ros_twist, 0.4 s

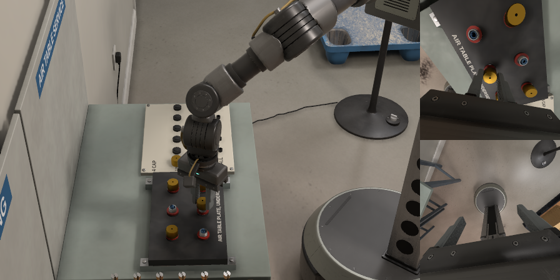R 310 -65 1236, 0 0 -100, 0 -100 0, 110. L 188 822 929, 0 0 -100, 100 7 0, 28. Camera -546 1775 2088, 47 -62 -63, -80 -60 1

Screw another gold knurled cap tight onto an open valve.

right_twist: {linear: {x: 0.000, y: 0.000, z: 0.000}, angular: {x: 0.00, y: 0.00, z: 0.00}}
right_gripper: {position: 0.110}
left_twist: {linear: {x: 0.000, y: -0.001, z: -0.020}, angular: {x: 0.00, y: 0.00, z: -0.04}}
left_gripper: {position: 0.020}
